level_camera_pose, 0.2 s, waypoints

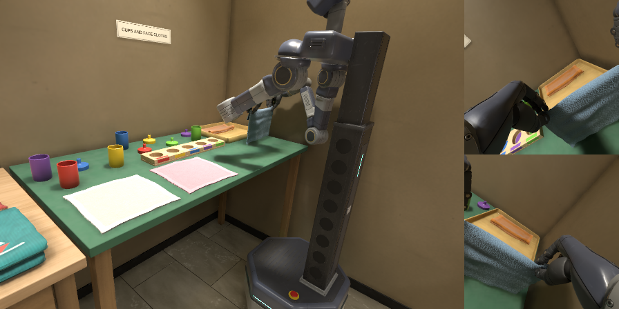R 249 225 1541, -25 95 16, -73 -30 61, 8, tips 13 37 125, 22 52 126, 4 69 125, -13 53 121, -28 55 109. L 120 224 1387, -21 95 22, 73 30 -61, 4, tips 15 -35 125, 21 -54 126, 4 -55 126, -13 -47 122, -28 -50 109. Base. Camera 417, 2 33 94, 100 -7 0
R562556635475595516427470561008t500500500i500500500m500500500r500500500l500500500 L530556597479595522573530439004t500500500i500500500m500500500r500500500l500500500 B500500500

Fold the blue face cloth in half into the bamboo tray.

R559551637477596514426473562000t503505499i499495498 L527551598476594526572535440000t499498499i500502499m500501500l500499500 B499500500
